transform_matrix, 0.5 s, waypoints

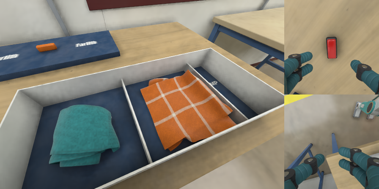R 259 -440 167, 0 1 -100, -17 98 1, 24, tips 0 -21 145, 12 20 147, -12 20 146. L 238 764 93, 0 -1 -100, 48 88 -1, 65, tips 0 42 146, 12 -41 147, -12 -41 146. Base. Head 5 52. Camera 183 6 230, 62 5 -78, 8 -100 0
right matrix: -0.985 -0.175 0.001 0.259 -0.175 0.985 0.009 -0.440 -0.003 0.009 -1.000 0.167; gripper: 0.024; thumb: 0.000 -0.021 0.145; index: 0.012 0.020 0.147; middle: -0.012 0.020 0.146
left matrix: -0.876 0.482 -0.001 0.238 0.482 0.876 -0.006 0.764 -0.002 -0.005 -1.000 0.093; gripper: 0.065; thumb: 0.000 0.042 0.146; index: 0.012 -0.041 0.147; middle: -0.012 -0.041 0.146
base: 0.000 0.000 0.000
head: 0.080 0.902

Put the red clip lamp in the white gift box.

right matrix: -0.985 -0.174 0.001 0.259 -0.174 0.985 0.009 -0.440 -0.003 0.009 -1.000 0.167; thumb: 0.000 -0.021 0.146; middle: -0.012 0.020 0.147
left matrix: -0.922 0.386 -0.001 0.233 0.386 0.922 -0.008 0.767 -0.002 -0.008 -1.000 0.040; gripper: 0.047; thumb: 0.000 0.032 0.146; index: 0.012 -0.032 0.147; middle: -0.012 -0.031 0.147
